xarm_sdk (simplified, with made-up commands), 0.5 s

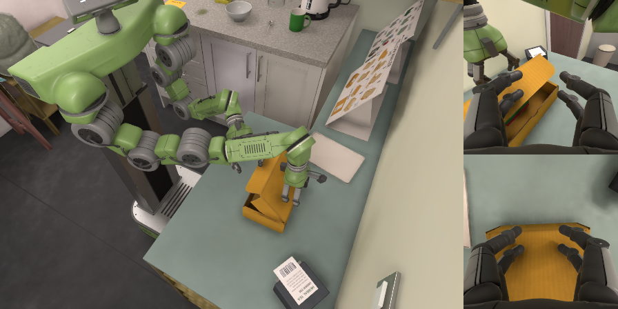R 662 0 126, 14 0 -99, 0 -100 0, 59, tips 18 -38 146, 18 37 146, -18 38 147, -18 -38 146. L 489 -14 189, 67 -66 -33, -73 -67 -14, 59, tips 19 38 146, 18 -37 146, -18 -38 147, -18 38 146. Base. Camera 715 -492 976, -31 50 -81, 88 48 -4
right.set_servo_cartesian([661.8, 0.5, 125.9, -179.9, -8.0, 0.2])
right.set_gripper_position(398)
right.move_thumb(18.3, -37.7, 146.4)
right.move_index(18.4, 37.3, 146.2)
right.move_middle(-18.4, 37.9, 146.6)
right.move_ring(-18.4, -37.9, 146.3)
left.set_servo_cartesian([489.1, -13.9, 189.2, -157.1, -68.7, -69.1])
left.set_gripper_position(399)
left.move_thumb(18.7, 37.7, 146.3)
left.move_index(18.4, -37.4, 146.4)
left.move_middle(-18.4, -38.2, 146.8)
left.move_ring(-18.4, 37.8, 146.3)
base.move(0.0, 0.0, 0.0)

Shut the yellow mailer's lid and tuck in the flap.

right.set_servo_cartesian([654.7, 2.4, 121.1, -179.9, -7.9, 1.2])
right.set_gripper_position(401)
right.move_thumb(18.3, -38.3, 146.3)
right.move_index(18.4, 37.7, 146.2)
right.move_middle(-18.4, 38.1, 146.1)
right.move_ring(-18.4, -38.2, 146.4)
left.set_servo_cartesian([485.2, -14.6, 157.5, -137.2, -70.1, -88.3])
left.set_gripper_position(403)
left.move_index(18.4, -37.7, 146.4)
left.move_middle(-18.4, -38.8, 146.9)
left.move_ring(-18.4, 37.9, 146.2)
